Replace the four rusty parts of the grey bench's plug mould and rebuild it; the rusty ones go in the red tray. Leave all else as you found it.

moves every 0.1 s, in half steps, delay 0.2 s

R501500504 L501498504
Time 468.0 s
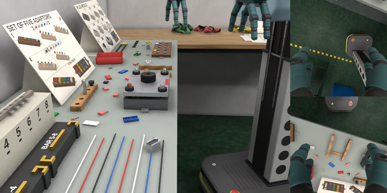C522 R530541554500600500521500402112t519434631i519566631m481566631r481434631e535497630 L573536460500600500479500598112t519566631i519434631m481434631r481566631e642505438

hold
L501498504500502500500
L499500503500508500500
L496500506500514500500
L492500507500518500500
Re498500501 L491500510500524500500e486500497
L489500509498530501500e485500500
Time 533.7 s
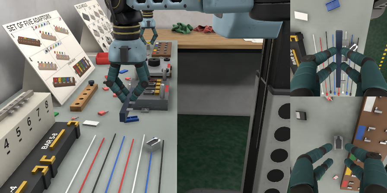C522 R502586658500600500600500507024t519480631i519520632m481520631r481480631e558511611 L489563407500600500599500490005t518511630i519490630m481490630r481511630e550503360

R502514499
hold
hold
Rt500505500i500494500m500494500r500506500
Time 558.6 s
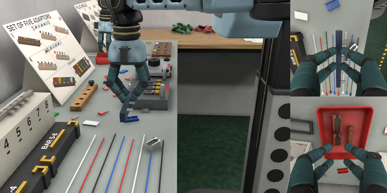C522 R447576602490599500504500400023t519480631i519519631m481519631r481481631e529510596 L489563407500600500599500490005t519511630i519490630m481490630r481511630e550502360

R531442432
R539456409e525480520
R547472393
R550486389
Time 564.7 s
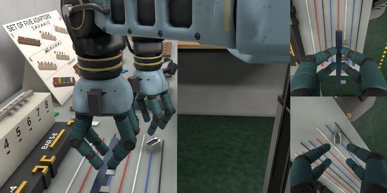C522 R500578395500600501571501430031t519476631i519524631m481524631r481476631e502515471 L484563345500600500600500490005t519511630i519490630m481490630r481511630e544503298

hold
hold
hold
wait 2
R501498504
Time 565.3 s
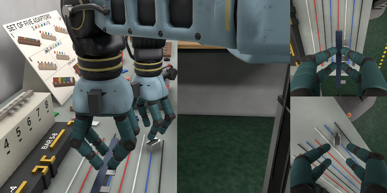C522 R500579396500600500571500430031t519476631i519524631m481524631r481476631e502515471 L484563345500600500600500490005t519511630i519490630m481490630r481511630e544503298

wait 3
R501506504
R502514506
R501530508
R501540508
R500544506
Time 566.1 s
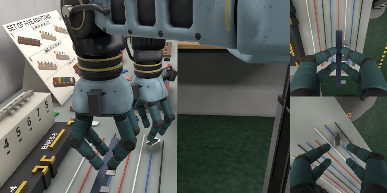C522 R500581396500600500571500430031t519476631i519524631m481524631r481476631e502516472 L484563345500600500600500490005t519511630i519490630m481490630r481511630e544503298

R501542504
R503534503
R503526503
hold
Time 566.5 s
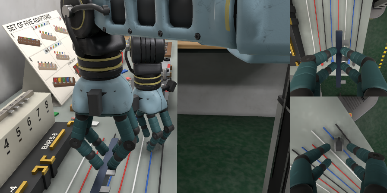C522 R499589397500600500571500430031t519476631i519524631m481524631r481476631e503520472 L484563345500600500600500490005t519511630i519490630m481490630r481511630e544503298

hold
hold
R503500501t500504500i500496500m500495500r500504500
hold
Rt500504500i500496500m500495500r500504500
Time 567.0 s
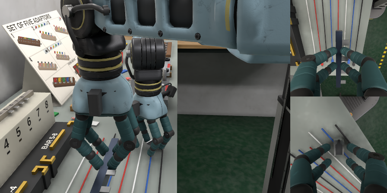C522 R500591397500600500571500430031t519477631i519524631m481523631r481476631e503521472 L484563345500600500600500490005t519511630i519490630m481490630r481511630e544503298

Rt500504500i500496500m500495500r500504500
Rt500504500i500496500m500495500r500504500
Rt500504500i500496500r500504500
Rt500499500i500499500m500499499r500501500
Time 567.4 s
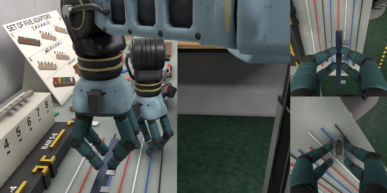C522 R500591397500600500571500430020t519482631i519519631m481517631r481481631e503521472 L484563345500600500600500490005t519511630i519490630m481490630r481511630e544503298

Rt500510496i500484494m500483493r500516494
Rt500520490i500470484m500470483r500529484
Rt500525487i500464478m500466478r500534479
R501496502t500522489i500467480m500477485r500523485
R501488502t500520491i500468482m500479487r500521487
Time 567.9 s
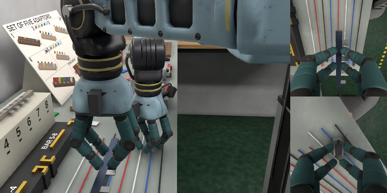C522 R500591397499600500571500430014t519485630i519515630m481504626r481494627e503521472 L484563345500600500600500490005t519511630i519490630m481490630r481511630e544503298

R501478502i500469483m500480488r500520488
R503472503t500519492i500470484m500481489r500519489
R503472503t500518492i500471484m500482489
R503478503t500517493i500472485m500483490r500518490
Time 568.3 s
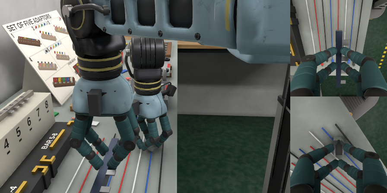C522 R499589397499600500571500430014t519486629i519515630m481504627r481494627e503520472 L484563345500600500600500490005t519511630i519490630m481490630r481511630e544503298

Rt500516493i500473486m500484491r500516491
Ri500474487m500485492r500516492
Rt500515494i500475488m500486492r500515492
hold
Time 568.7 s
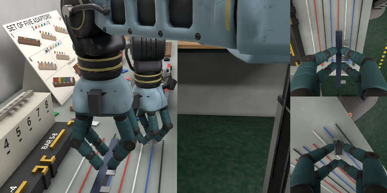C522 R500586397499600500571500430014t519485630i519515630m481504627r481493627e503519472 L484563345500600500600500490005t519511630i519490630m481490630r481511630e544503298

Ri500476488m500487492r500514492
R503494501t500514494i500477489m500488493r500513493 Lt499477488i501537473r501461469
R503484501t500513495r500512494
R503466501i500478490m500488494
R503446501
R501432504
